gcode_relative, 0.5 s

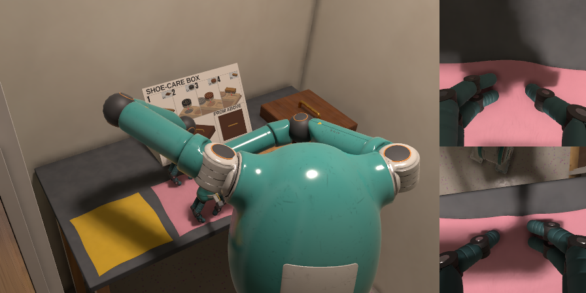R 212 240 16, -1 1 -100, -43 90 2, 34, tips 0 -25 144, 12 25 146, -12 27 146. L 388 323 16, 0 1 -100, 44 -90 -1, 33, tips 0 24 144, 12 -28 146, -12 -25 146. Base. Camera -805 304 1145, 77 -7 -63, -5 -100 5

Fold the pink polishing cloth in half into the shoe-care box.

T1 G91 G1 X-1.5 Y1.8 Z1.8 A0.4 B0.1 C0.1 S13.0
T1 M100 (thumb) 0.0 0.6 1.7
T1 M100 (index) 0.0 -1.7 0.6
T1 M100 (middle) 0.0 -2.8 0.4
T2 G91 G1 X0.0 Y1.4 Z0.8 A0.4 B0.0 C0.1 S33.8
T2 M100 (thumb) 0.0 11.3 4.0
T2 M100 (index) 0.0 -8.2 3.1
T2 M100 (middle) 0.0 -6.6 2.5
